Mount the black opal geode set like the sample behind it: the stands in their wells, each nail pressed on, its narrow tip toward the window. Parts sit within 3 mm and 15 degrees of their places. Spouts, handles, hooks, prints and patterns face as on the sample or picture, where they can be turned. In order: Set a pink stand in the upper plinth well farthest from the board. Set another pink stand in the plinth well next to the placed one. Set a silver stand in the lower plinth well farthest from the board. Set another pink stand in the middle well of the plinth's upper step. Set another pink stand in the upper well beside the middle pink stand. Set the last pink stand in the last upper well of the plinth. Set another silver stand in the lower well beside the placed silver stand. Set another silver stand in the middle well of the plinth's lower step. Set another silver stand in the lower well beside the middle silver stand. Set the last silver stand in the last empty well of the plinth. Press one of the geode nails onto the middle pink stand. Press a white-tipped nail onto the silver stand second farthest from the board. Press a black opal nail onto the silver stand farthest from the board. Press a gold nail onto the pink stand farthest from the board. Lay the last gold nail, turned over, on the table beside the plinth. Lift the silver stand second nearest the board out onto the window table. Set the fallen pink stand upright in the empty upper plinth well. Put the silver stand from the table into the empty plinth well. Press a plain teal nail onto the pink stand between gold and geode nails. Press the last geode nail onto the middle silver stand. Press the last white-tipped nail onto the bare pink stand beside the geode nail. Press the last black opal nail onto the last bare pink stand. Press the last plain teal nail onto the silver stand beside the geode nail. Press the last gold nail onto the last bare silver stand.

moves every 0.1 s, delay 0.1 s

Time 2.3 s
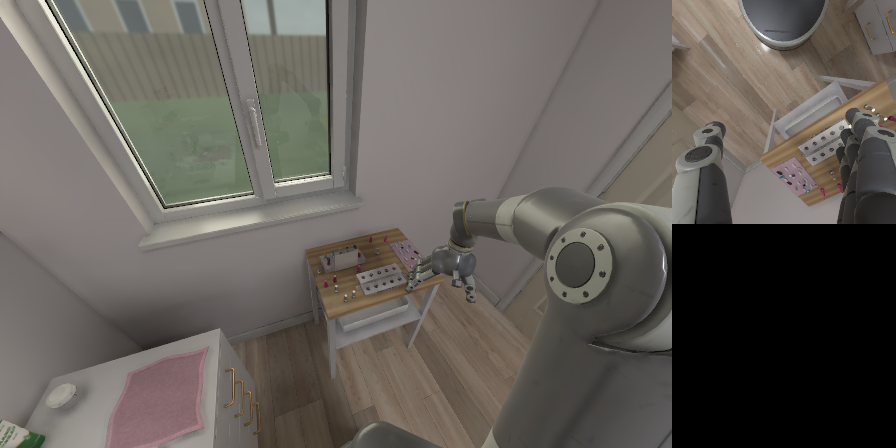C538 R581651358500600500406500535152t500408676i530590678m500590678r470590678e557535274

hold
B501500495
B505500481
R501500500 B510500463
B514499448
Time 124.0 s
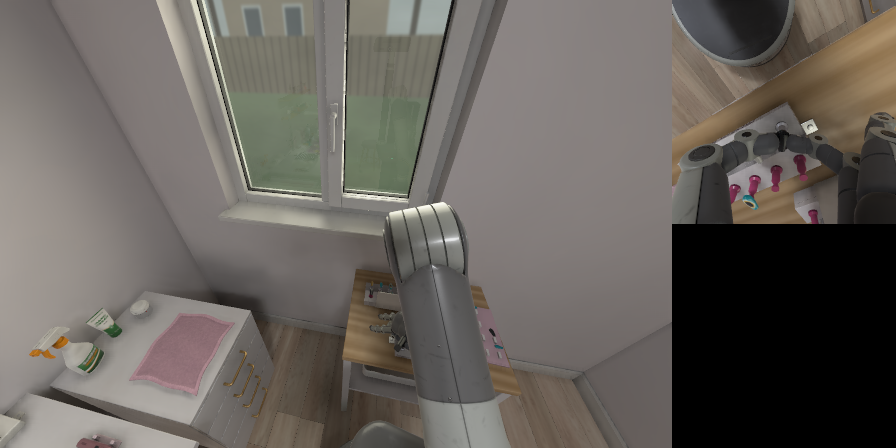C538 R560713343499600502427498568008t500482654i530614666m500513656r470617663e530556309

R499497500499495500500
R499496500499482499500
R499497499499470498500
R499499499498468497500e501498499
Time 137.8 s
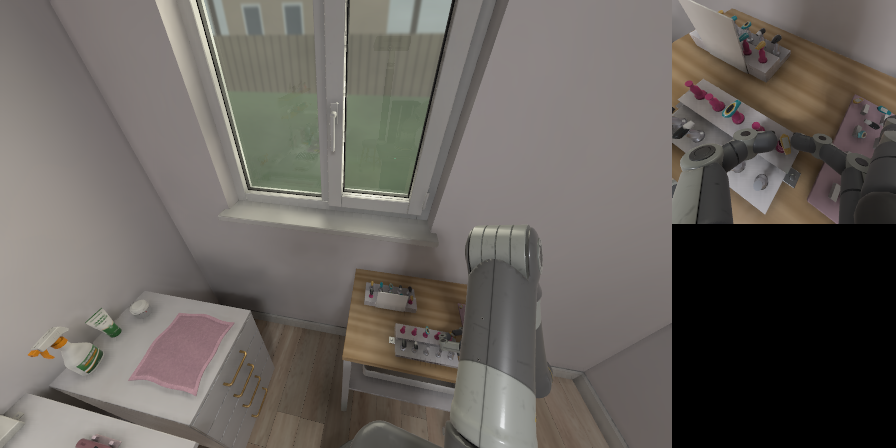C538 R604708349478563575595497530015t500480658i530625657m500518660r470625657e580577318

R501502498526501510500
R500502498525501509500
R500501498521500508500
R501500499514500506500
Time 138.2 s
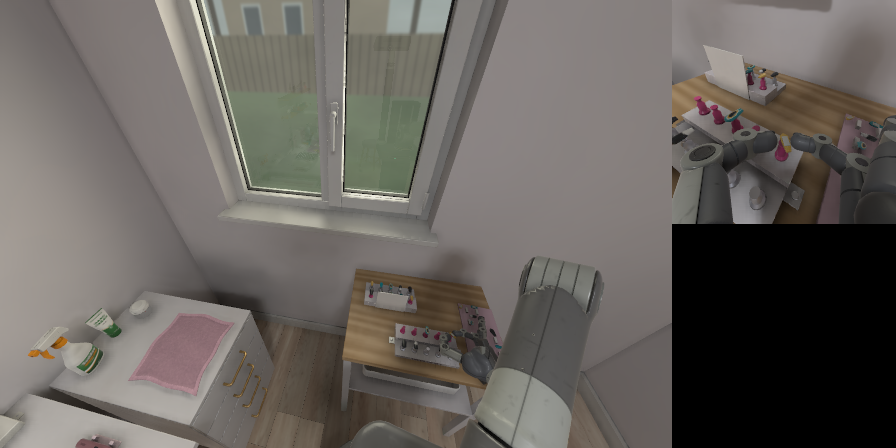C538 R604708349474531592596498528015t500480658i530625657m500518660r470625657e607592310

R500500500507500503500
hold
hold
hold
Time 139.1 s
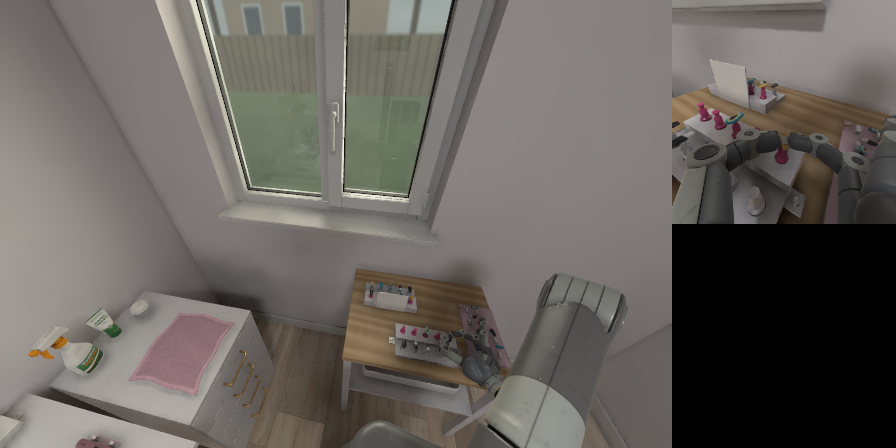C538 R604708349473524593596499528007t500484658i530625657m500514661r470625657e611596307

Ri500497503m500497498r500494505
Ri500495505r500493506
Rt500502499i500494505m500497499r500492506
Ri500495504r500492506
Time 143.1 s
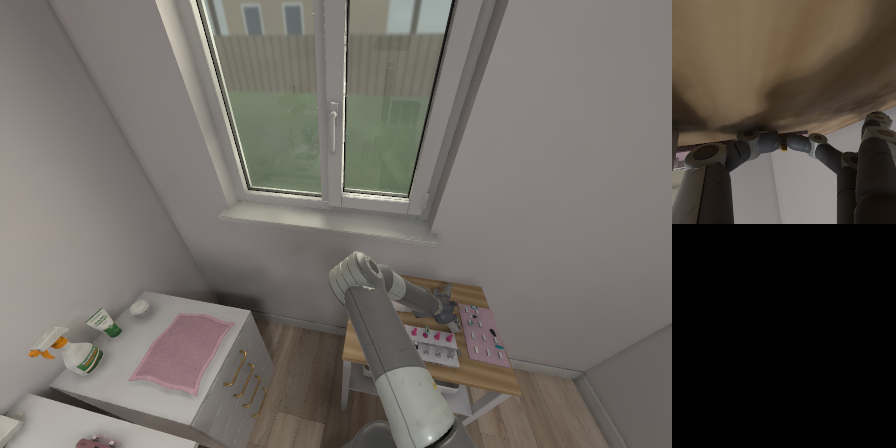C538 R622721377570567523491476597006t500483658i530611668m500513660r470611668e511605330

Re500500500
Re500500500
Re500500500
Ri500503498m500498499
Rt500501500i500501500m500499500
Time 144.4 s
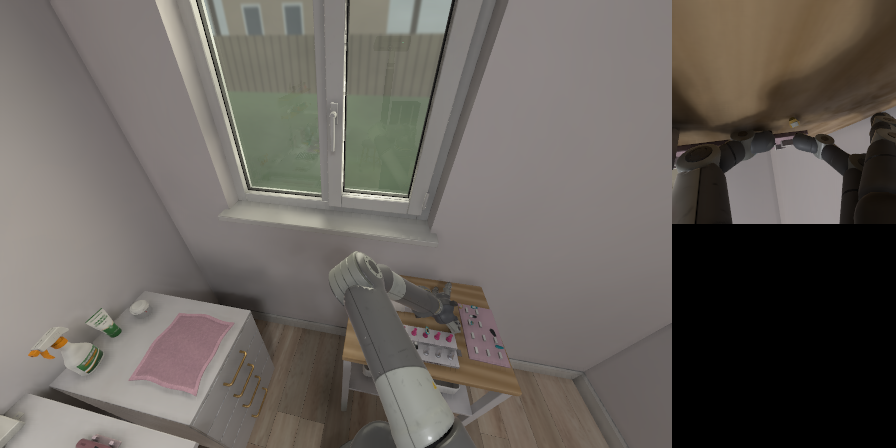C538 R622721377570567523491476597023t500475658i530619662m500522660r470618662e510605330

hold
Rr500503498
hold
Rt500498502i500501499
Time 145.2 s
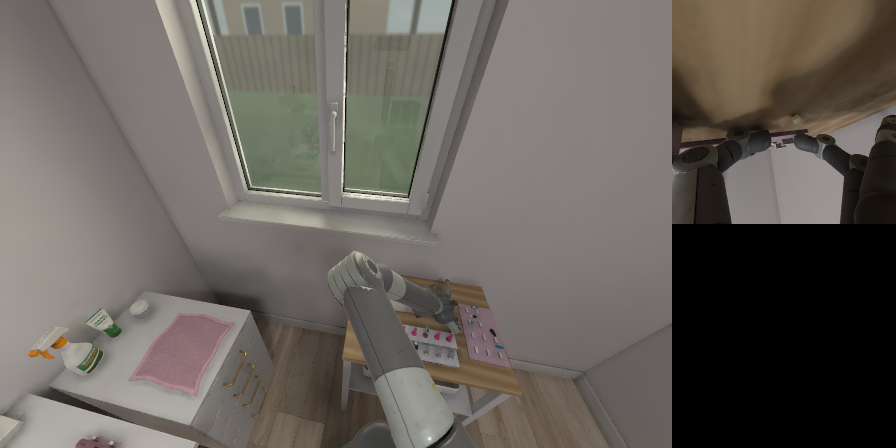C538 R622717376567571523492477597027t500472658i530623658m500522660r470625657e513599329

R501489500496499521500t500503500
R501493500494498525500
R499497500492497527500
R500498500490496527500
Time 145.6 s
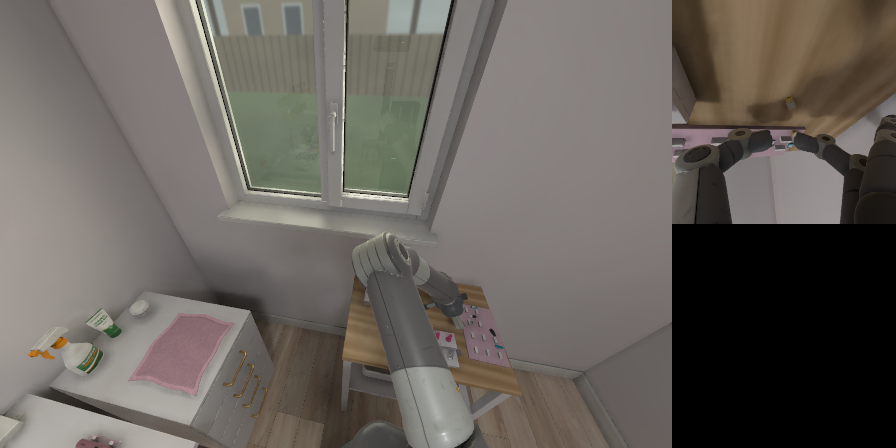C538 R621714376543588519495482598025t500474658i530623659m500522660r470625657e530586329

R501499499489495526500
R500499499489495524500e547506506
R501500499491496520500
R501501499494497513500
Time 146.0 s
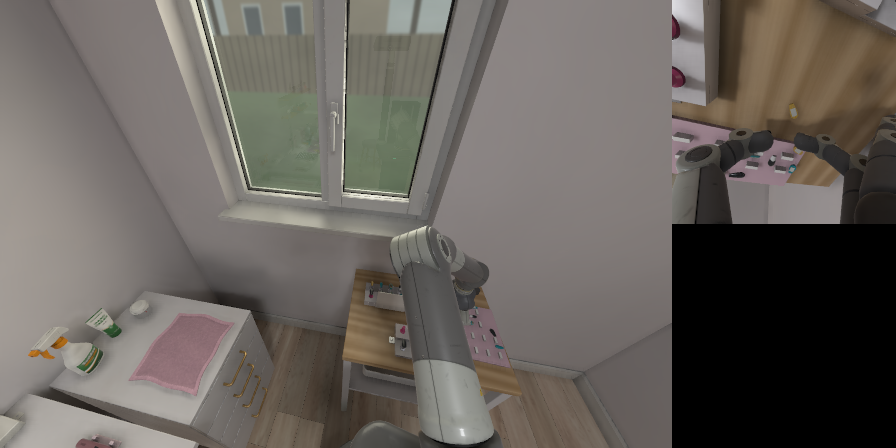C538 R620714376509599505493495600024t500475658i530623659m500522660r470625657e548587331

hold
R499501500499500502500
R499501500500500501500
hold
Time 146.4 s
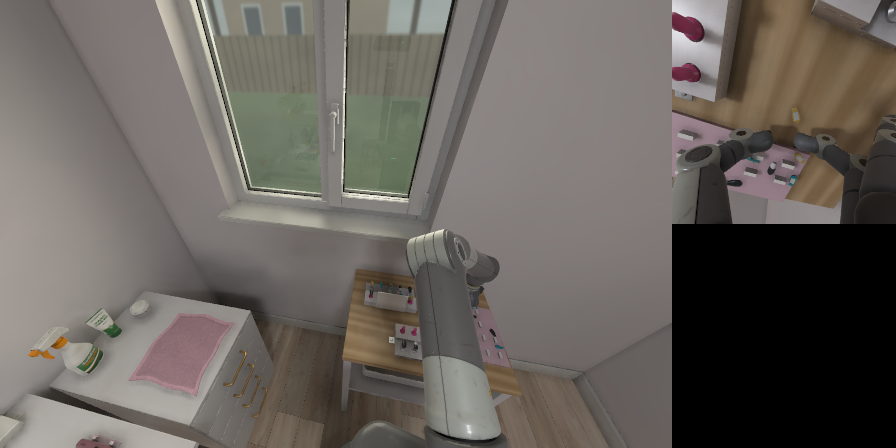C538 R620714376500600502491498600024t500475658i530623659m500522660r470625657e552588331

hold
hold
hold
hold
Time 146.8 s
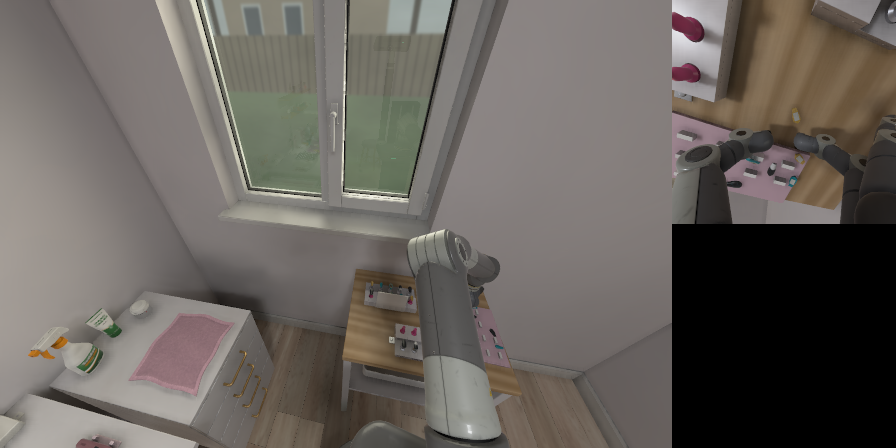C538 R620715376500600502491498600024t500475658i530623659m500522660r470625657e552588331

R498494502500498500500
R495490505500496500500
R491497510500494500500
R489508512500492500500
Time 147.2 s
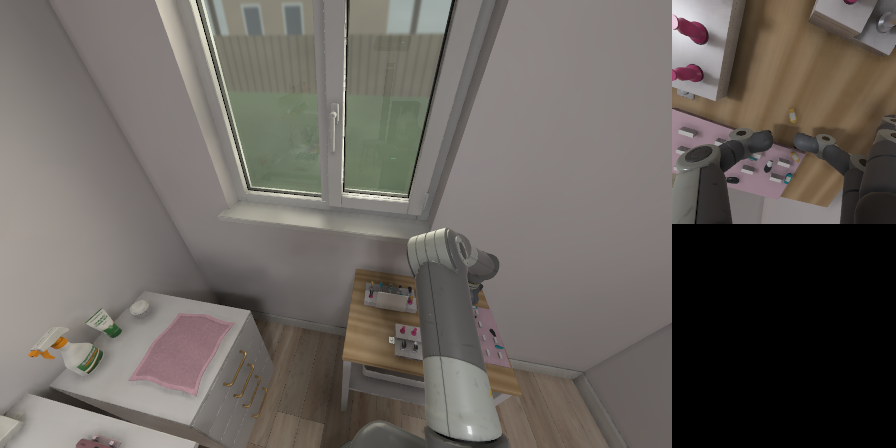C538 R618712378500600502485498599024t500475658i530623659m500522660r470625657e551587331

R493512509
R498509503500498500500
R500505499
hold
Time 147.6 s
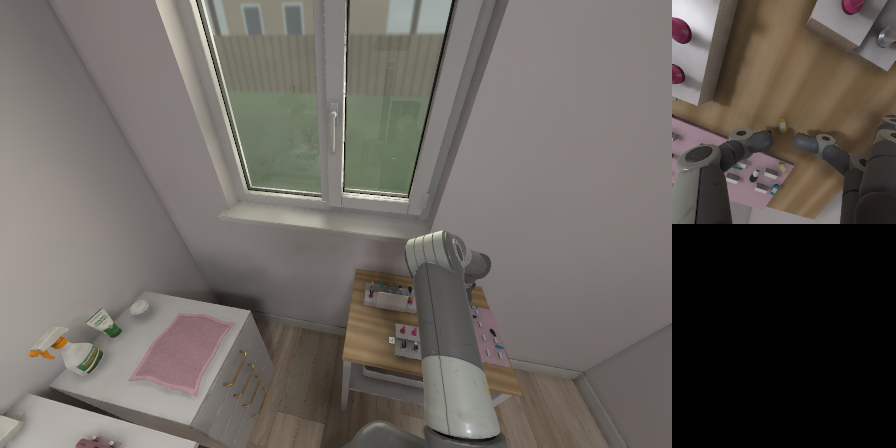C538 R616716380500600502480498598024t500475658i530623659m500522660r470625657e551590332

hold
hold
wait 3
R500507501t500505500i500502498m500495500
R500514501e500511504
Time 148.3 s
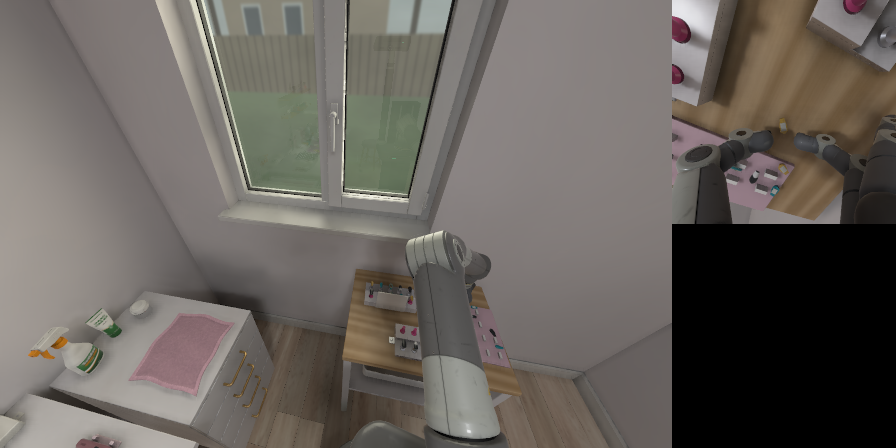C538 R616717380500600502480498598023t500475658i530623659m500522660r470625657e552590332

R500516500m500495500e500513505
R500513500t500504500m500495500
R500509500t500504500m500495500
R500505500t500504499m500495500
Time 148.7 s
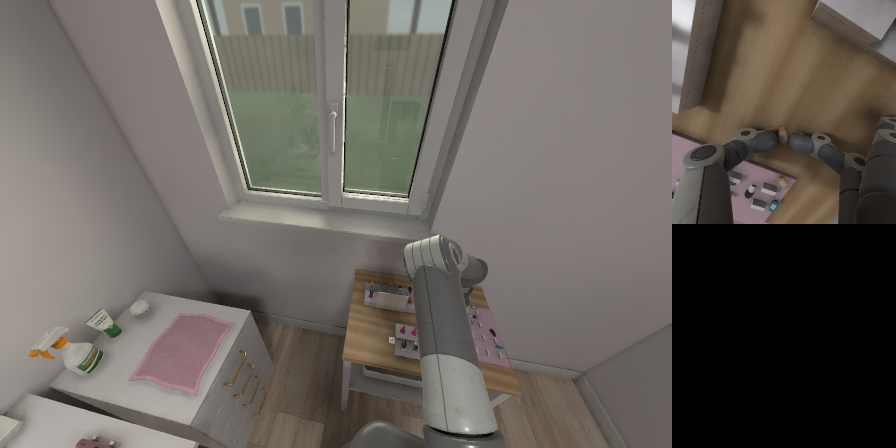C538 R616723380500600502480498598011t500481658i530622659m500515660r470625657e552595334

R500503500t500504500m500495500
Rt500504500m500495500
Rm500495500
Rt500499500i500502498m500498499
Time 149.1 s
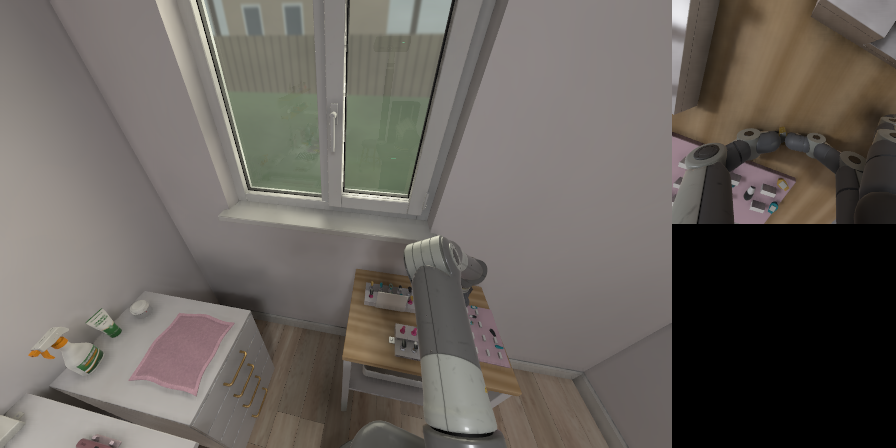C538 R616723381500600502480498598004t500484658i530622659m500511661r470625657e552595334

Rt500501498i500499501m500496497r500496503
Ri500495504r500492506
R500501499t500503499i500493505m500495498r500492507
Ri500493505r500492506
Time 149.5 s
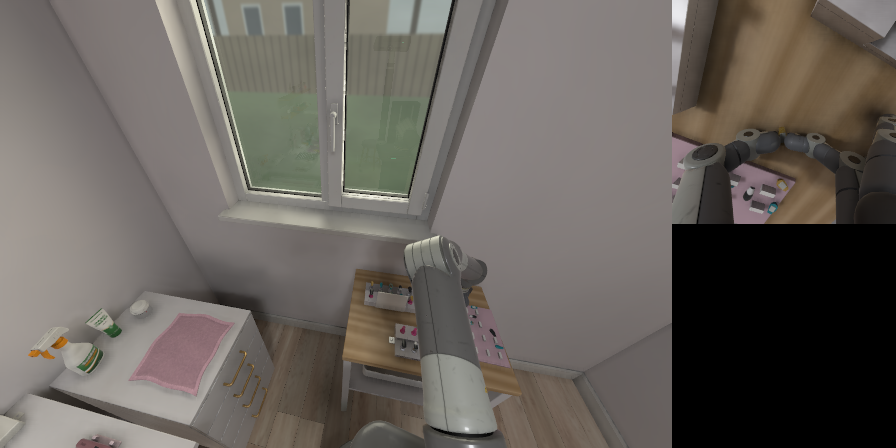C538 R616723381500600502480498598004t500483657i530618663m500511660r470618662e552595334

R500499499i500492506r500492506
R500496499
R500491499i500492505m500495497r500497502
R500483499
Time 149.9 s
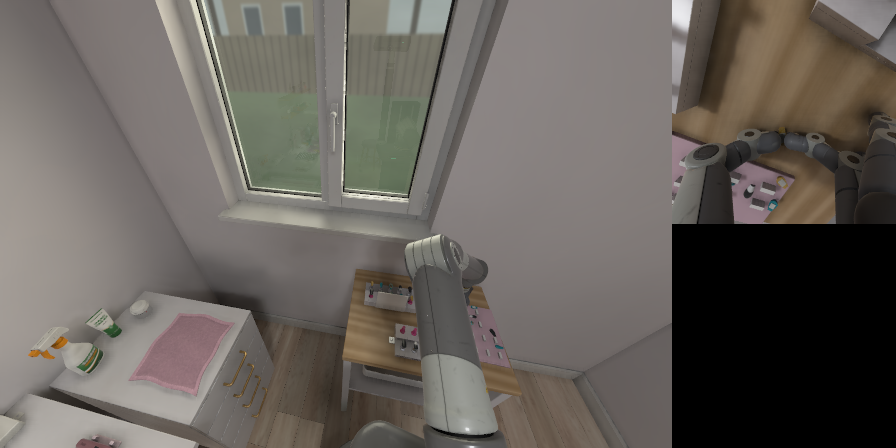C538 R616720380500600502480498598003t500484657i530609669m500510660r470607671e552593333

R500468499499501500500i500496503m500494497
R499457496499502500500i500494503
R496458487500506500500e486472488
R493467478500512500500i500499500
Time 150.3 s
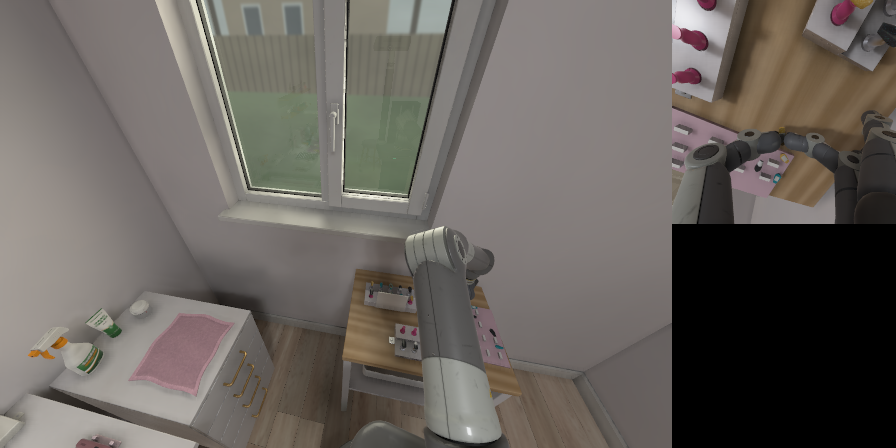C538 R615704376500600503487497599003t500484657i530602673m500510661r470607671e548582329

R488481468499517500500i500497501
R486492459499521501500
R485498455499523501500e479485489
R486500456499523500500e478488490
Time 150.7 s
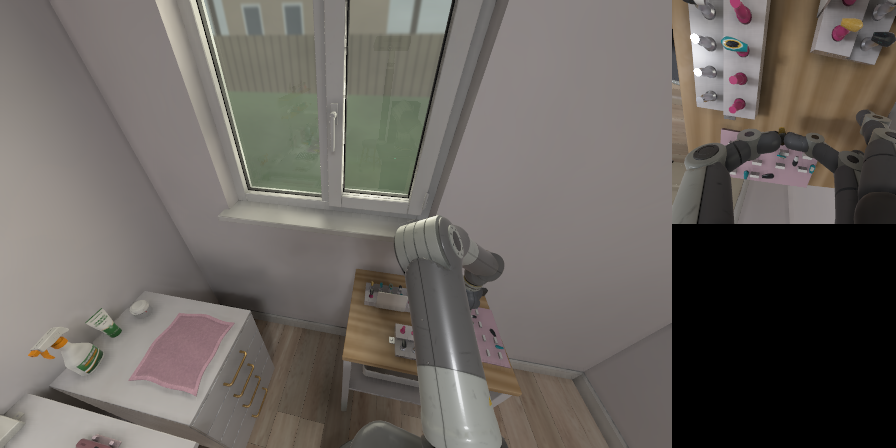C538 R609700359500600502519498598003t500484657i530600673m500510661r470607671e539572323

R487504462499520500500e483492493
R490507470499516500500e488496496
R495507482499509500500e494500499
R498506493e499503502
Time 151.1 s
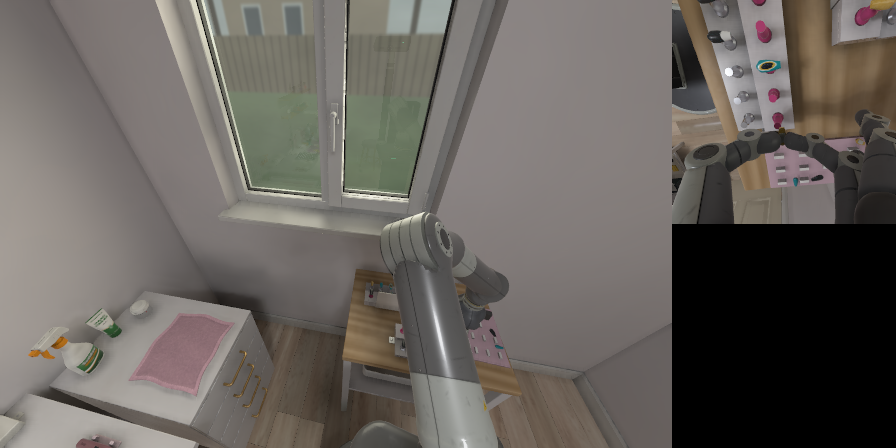C538 R606703348501600502538498592003t500484657i530600673m500510661r470606671e534570320

R499504499500501500500e500503502
hold
hold
hold
hold
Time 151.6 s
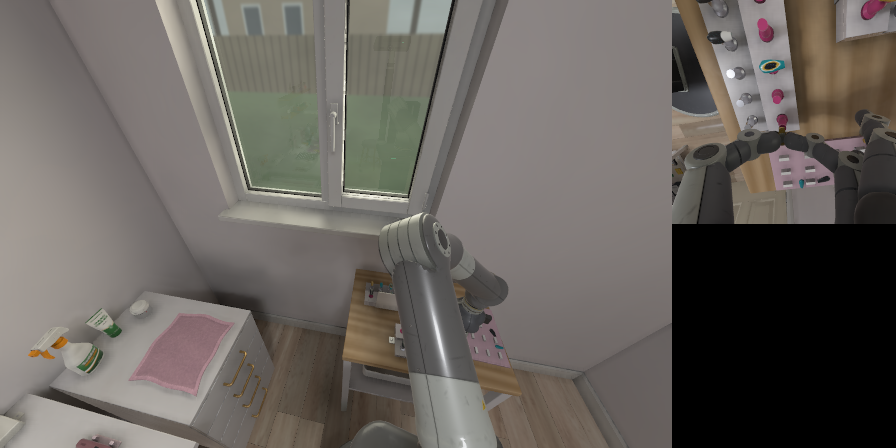C538 R605703348501600502539498592003t500484657i530600673m500510661r470606671e533571321

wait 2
R500505500
R500510501
R500510501
R500507500
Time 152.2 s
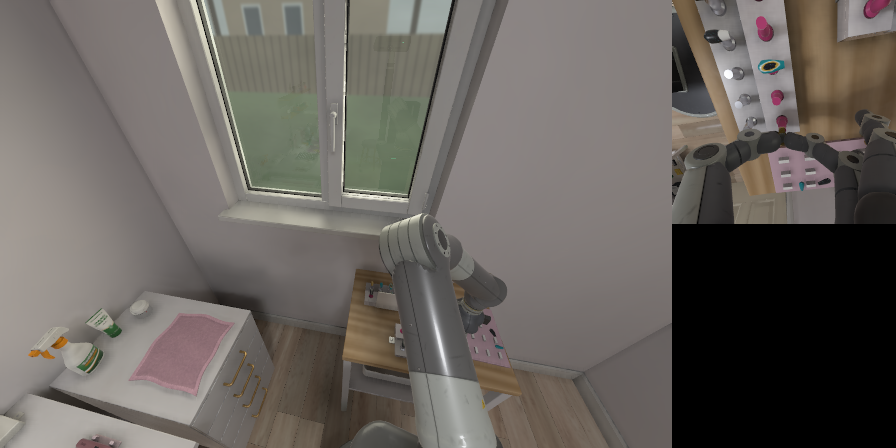C538 R605707348501600502539498592003t500484657i530600673m500510661r470606671e534572322

R500504499
R500502500
hold
Rt500502500m500494496
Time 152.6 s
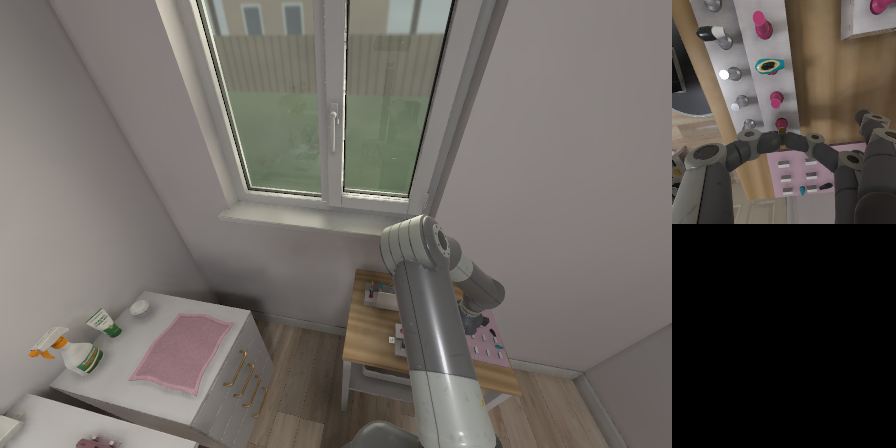C538 R605708348501600502539498592003t500484657i530600673m500510661r470606671e534573323

hold
hold
Rt500501500m500497498r500502499
Rt500500499m500500501r500501500
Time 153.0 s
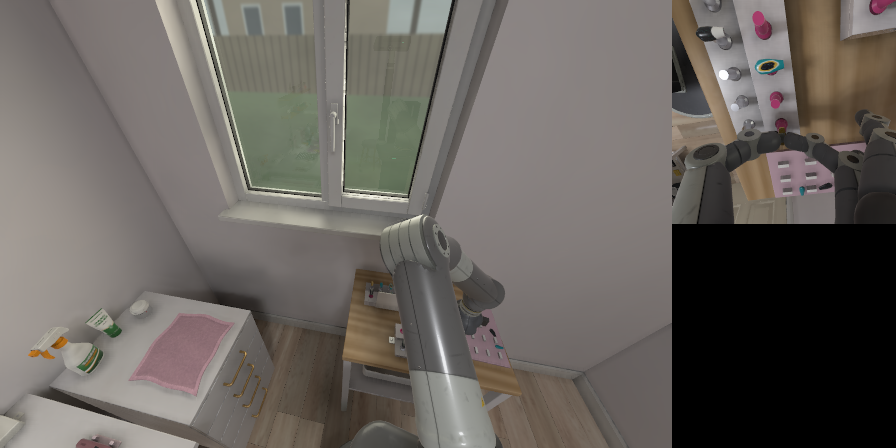C538 R605708348501600502539498592003t500484658i530600673m500510661r470606671e534573323

Rt500499500m500502500
Rt500497500m500503500
Rt500495500m500505500
Rt500495500i500507496m500507500r500506496
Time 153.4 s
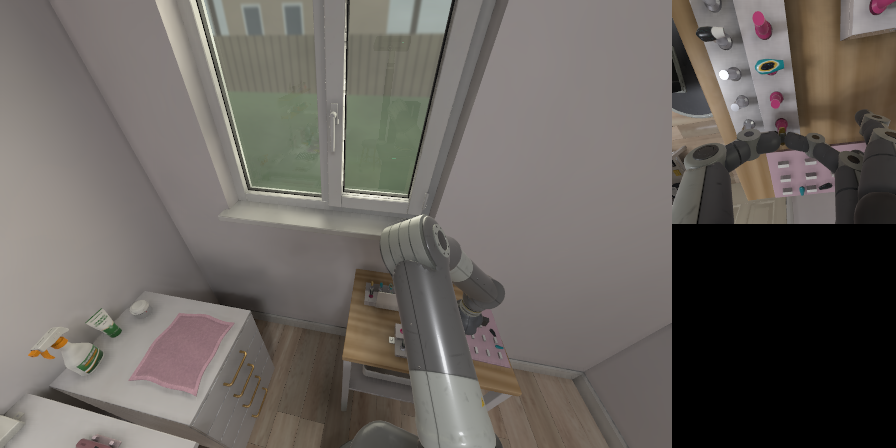C538 R605708348501600502539498592006t500483657i530600673m500512661r470606672e534573323

Rt500498500i500514492r500508494
Ri500516490r500514490
Ri500514490m500501499r500510492
Ri500512491
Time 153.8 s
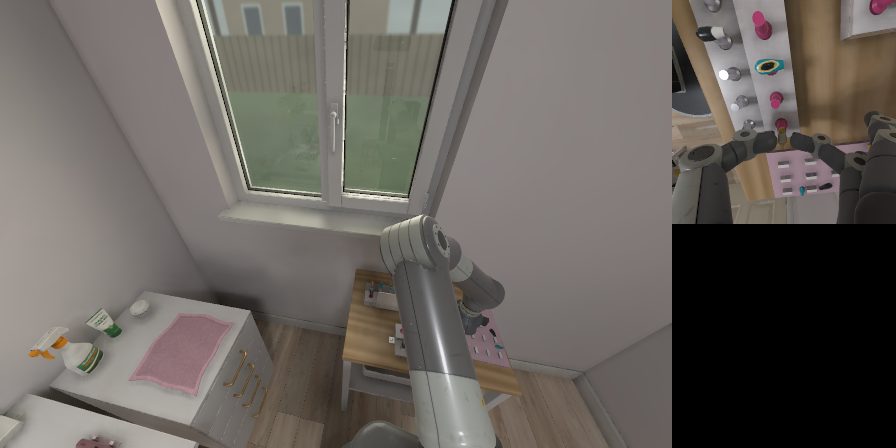C538 R605708348501600502539498592015t500480657i530615664m500518661r470615666e534573323

Ri500509493
Rr500505496
Rr500504497
Ri500501499r500505496
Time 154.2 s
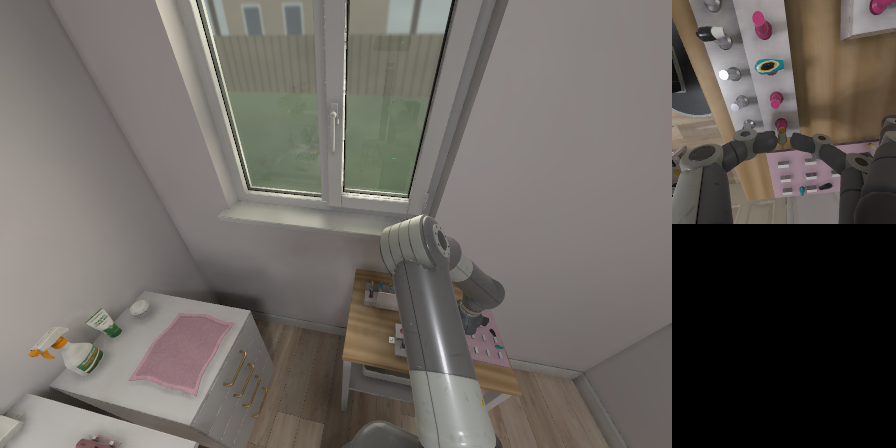C538 R605708348501600502539498592015t500480657i530624658m500518660r470616664e534573323

R500500500500500502500r500505496
R500500500501500505500r500505495
R501501499505500512500r500505495e529499502
R501502498510500523500r500505496e550506505
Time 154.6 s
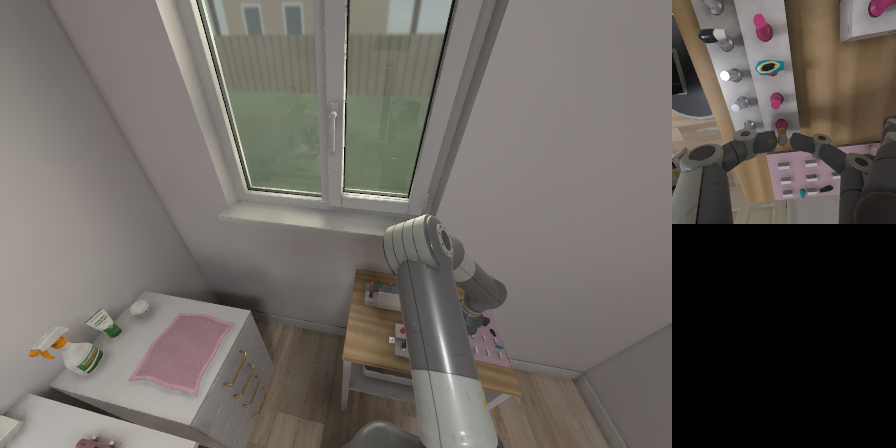C538 R605708348495600503539499592015t500480657i530624657m500518660r470620661e541573323

R502502499513500529500r500503497e562515507
R502501500513501529500r500505496e566516503
R501501500513501527500r500502498
R501501499512501526500
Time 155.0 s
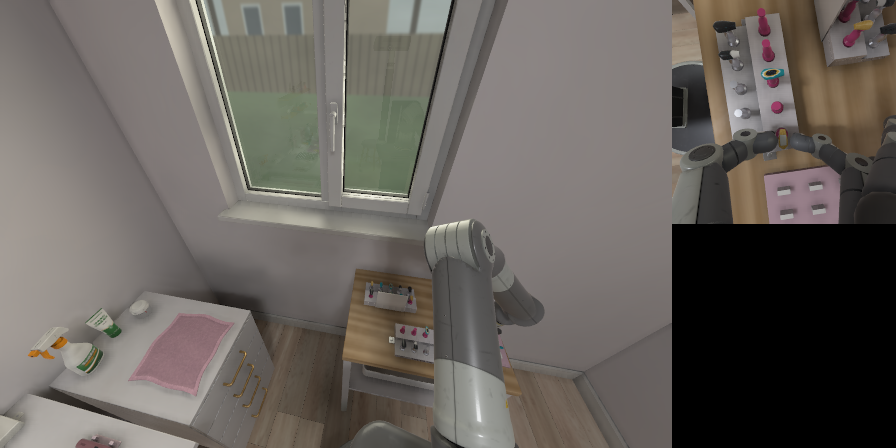C538 R604708348454586522540498592015t500480657i530624657m500518660r470624658e568578324

R502501499512501526500
R501502499512501527500e567531484
R500502499512501528500
R500502499512501528500
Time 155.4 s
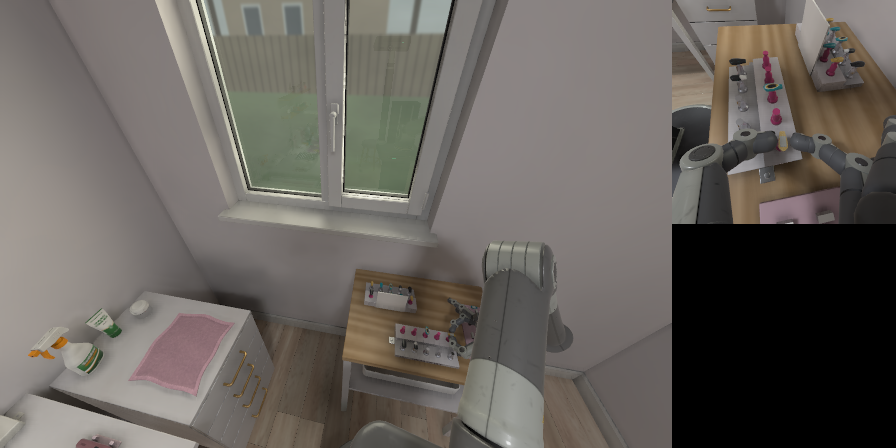C538 R604708348429562534541498591015t500480657i530624657m500518660r470624657e596590317

R501501499512501526500
R501501499509501521500
R500501500506501515500
R500500500503501508500
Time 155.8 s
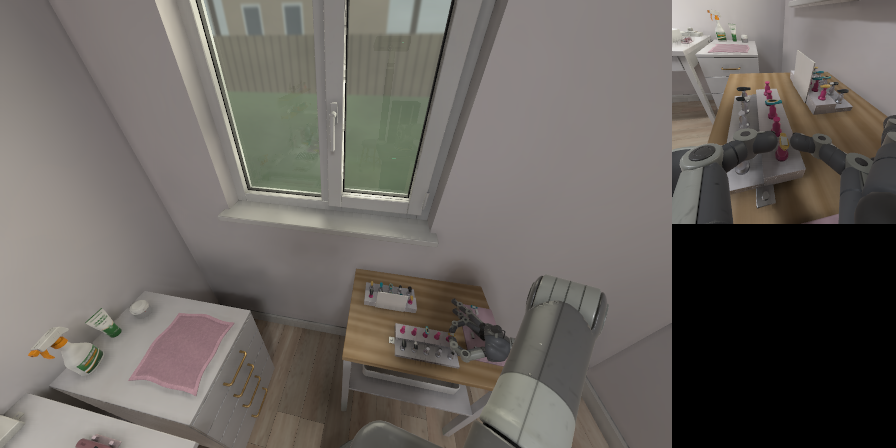C538 R603708349413526541543499590015t500480657i530624657m500518660r470624657e614605308

hold
hold
hold
Rt500505500m500495500
hold
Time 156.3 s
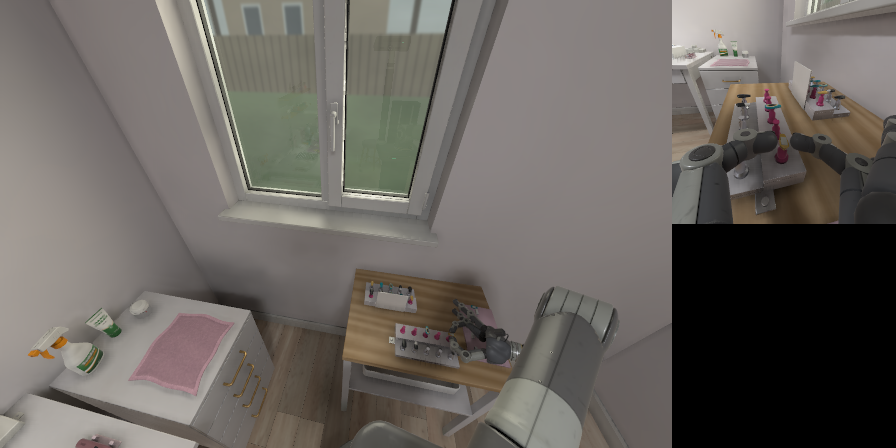C538 R604708348413524542543499590013t500480657i530624657m500517660r470624657e615606307

Rm500495500
Rt500499500m500499500
Rt500500499i500497503m500497498r500497503
Ri500493506r500493506
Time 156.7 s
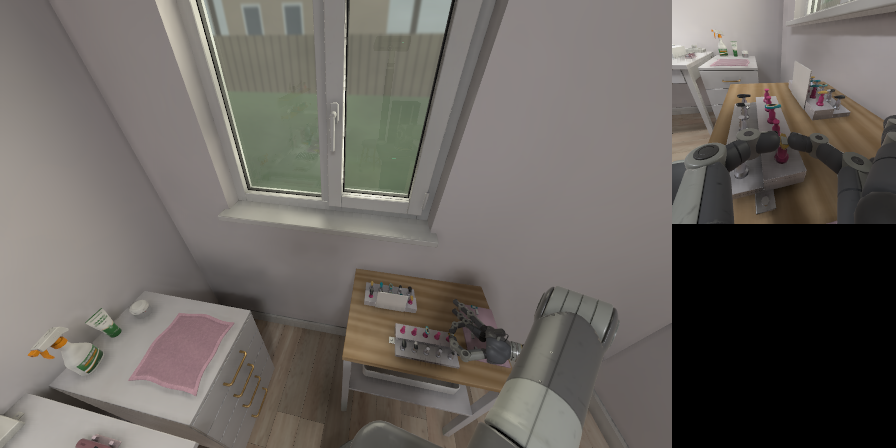C538 R604708348413524542543499590009t500482658i530624657m500514660r470624657e615606307

Rt500502499
hold
Ri500495504r500495503
R500499500i500495504r500495503
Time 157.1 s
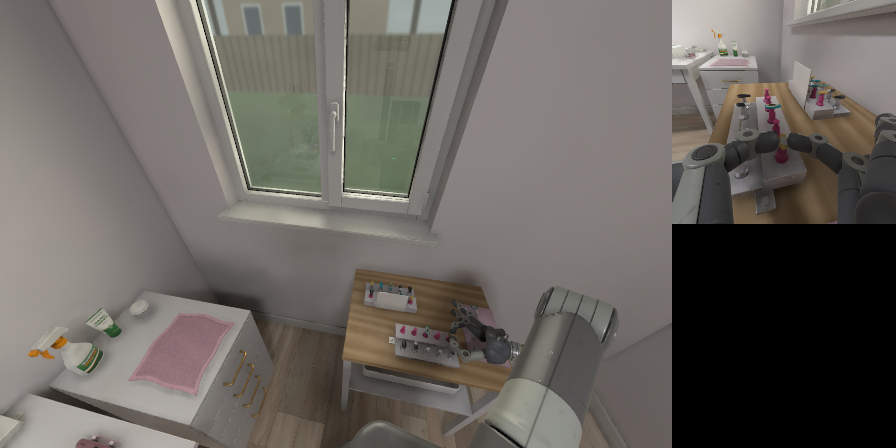C538 R604708348413524542543499590008t500483657i530618663m500514660r470618663e615606307

R500497500500500498500r500495504
R501495499499500496500r500496503e492489505
R502492499498500494500e488484507
R503489499496500491500e483476508
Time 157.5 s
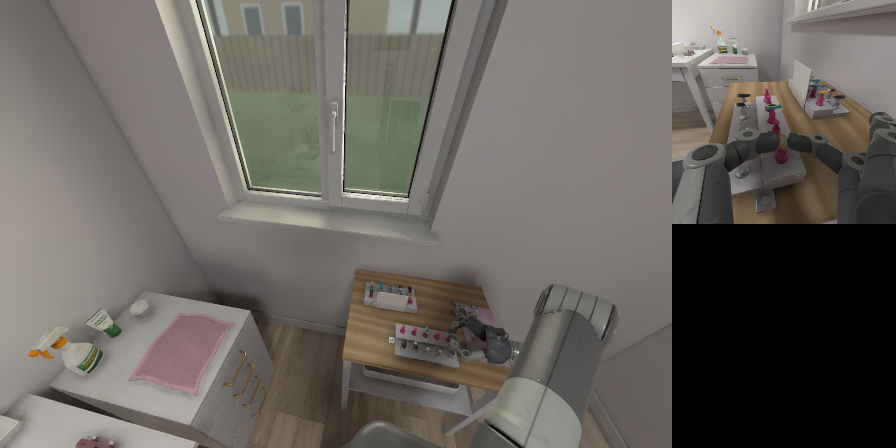C538 R604706348414528542543498590008t500483657i530613666m500514660r470612667e612602309

R503487499495500490500e479472508
R502485501497500492500e481475506
R502486504497500492500
R504490508495499486500
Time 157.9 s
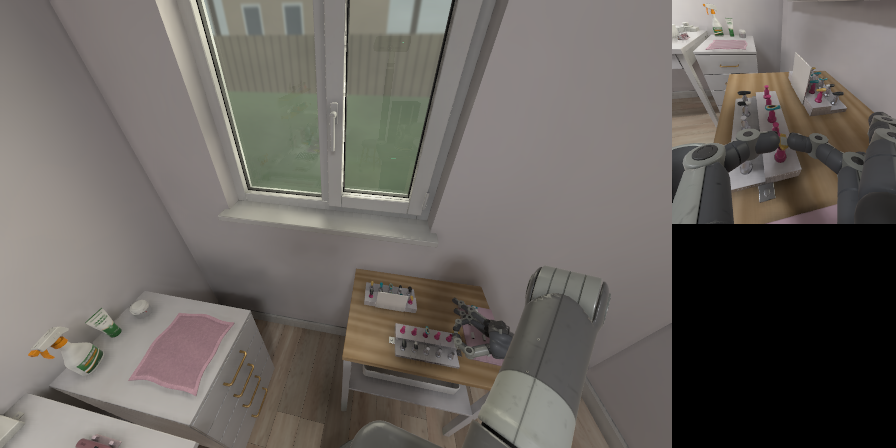C538 R605701348419542541544498590008t500483657i530613666m500514660r470610668e604590311

R505494511494499479500
R505496514493499476500
R506497514493500474500e444474516
R507497514494500473500e441477514
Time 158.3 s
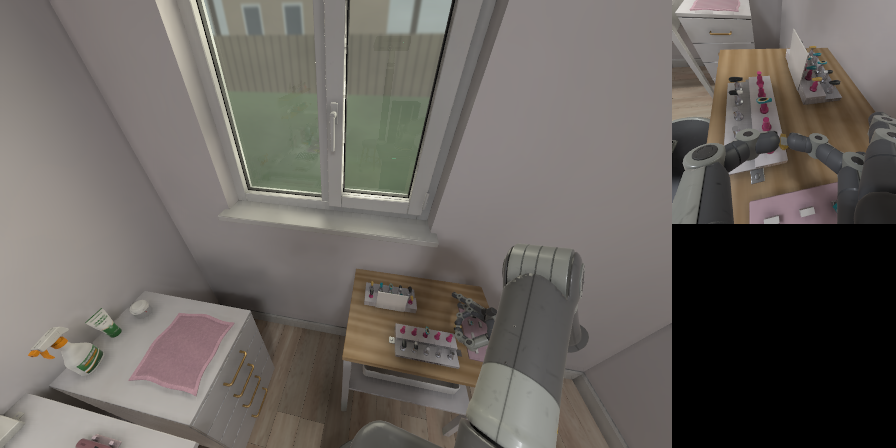C538 R609699354439571534541492591008t500483657i530613666m500514660r470610668e583578318

R506497514494499473500e441481511
R506498514495498473500e441485509
R506499515495498473500
R505500514496498473500
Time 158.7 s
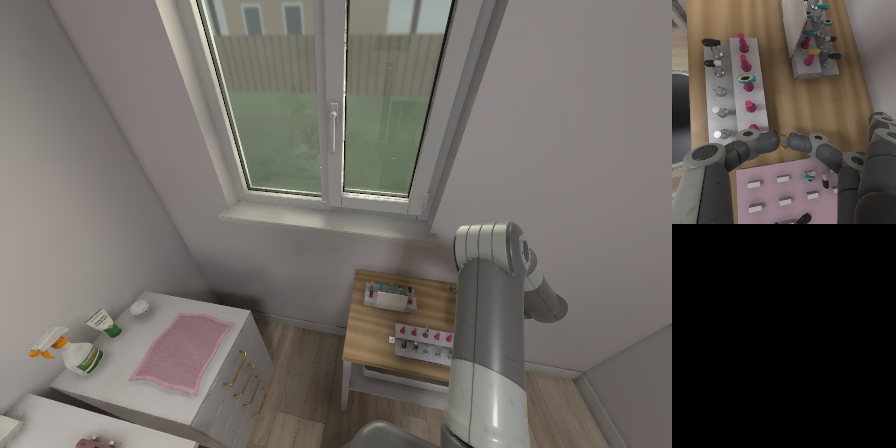C538 R612699360471592527534484592008t500483657i530613666m500514660r470610668e559572322

R505500514496498472500
R506500514496497472500
R505500514497497472500e439514503
R505501513498497472500e439521503
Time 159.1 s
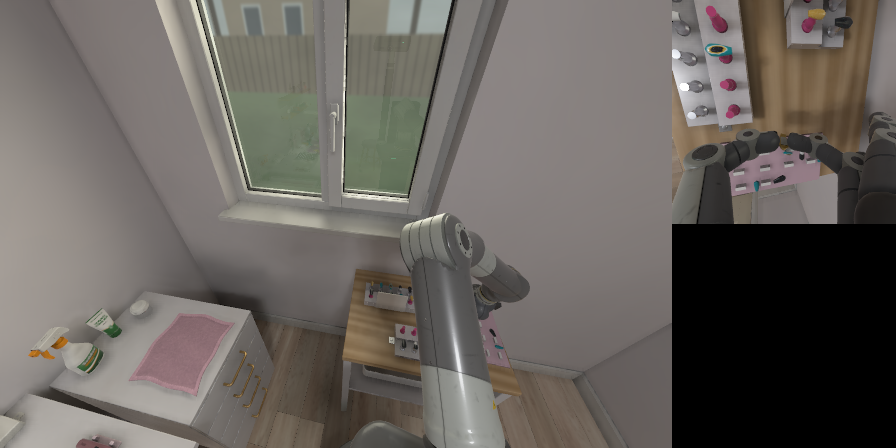C538 R616699366508597522523477595008t500483657i530613666m500514660r470610668e534574323

R505501514498496472500
R506502513497495472500
R506503513498495472500
R506504514498495472500
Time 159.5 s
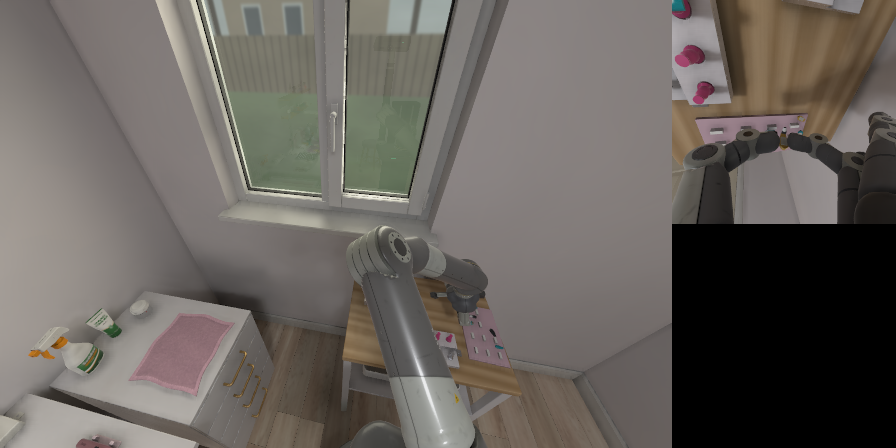C538 R619699371541589520509474596008t500483657i530613666m500514660r470610668e511586324

R505510513498495474500e454556499
R504525511499495478500e466559501
R504539507499496484500e481557504
R503547502499498491500e494548506
